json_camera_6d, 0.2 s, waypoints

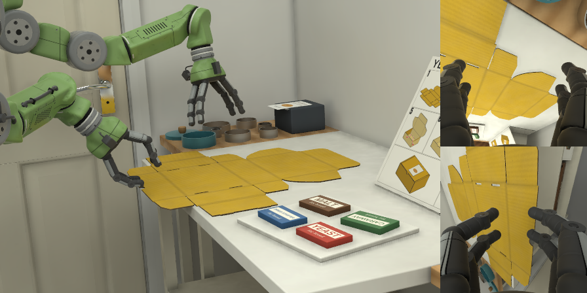R -164 51 1602, 69 63 36, -65 76 -7, 39, tips 18 -27 147, 18 28 147, -18 28 147, -18 -28 147. L -8 -83 1928, 23 97 5, 72 -20 67, 126, tips 18 74 146, 18 -74 147, -18 -74 147, -18 74 147. Base. Camera 467, -7 -97 -23
{"right": {"position": [-0.164, 0.051, 1.602], "rotation": [0.317, 0.182, -0.931, -0.648, 0.758, -0.073], "gripper": 0.039, "thumb": [0.018, -0.027, 0.147], "index": [0.018, 0.028, 0.147], "middle": [-0.018, 0.028, 0.147], "ring": [-0.018, -0.028, 0.147]}, "left": {"position": [-0.008, -0.083, 1.928], "rotation": [-0.657, 0.118, 0.745, 0.718, -0.205, 0.665], "gripper": 0.126, "thumb": [0.018, 0.074, 0.146], "index": [0.018, -0.074, 0.147], "middle": [-0.018, -0.074, 0.147], "ring": [-0.018, 0.074, 0.147]}, "base": [0.000, 0.000, 0.000]}

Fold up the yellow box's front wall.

{"right": {"position": [-0.172, 0.075, 1.622], "rotation": [0.329, 0.197, -0.923, -0.622, 0.781, -0.055], "gripper": 0.038, "thumb": [0.018, -0.025, 0.147], "index": [0.018, 0.026, 0.147], "middle": [-0.018, 0.026, 0.147], "ring": [-0.018, -0.026, 0.147]}, "left": {"position": [-0.007, -0.082, 1.928], "rotation": [-0.656, 0.119, 0.746, 0.718, -0.206, 0.665], "gripper": 0.126, "thumb": [0.018, 0.074, 0.147], "index": [0.018, -0.074, 0.147], "middle": [-0.018, -0.074, 0.147], "ring": [-0.018, 0.074, 0.147]}, "base": [0.000, 0.000, 0.000]}
